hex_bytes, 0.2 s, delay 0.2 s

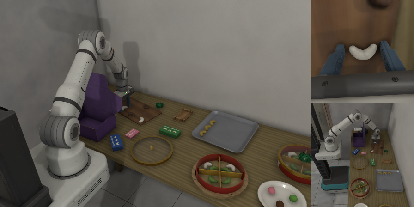R -218 814 1350, 0 100 1, -62 0 -78, 58. Base. Camera 835, -2 51 86, 100 4 0

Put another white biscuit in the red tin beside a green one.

7FF7FE80680080080085E800800800
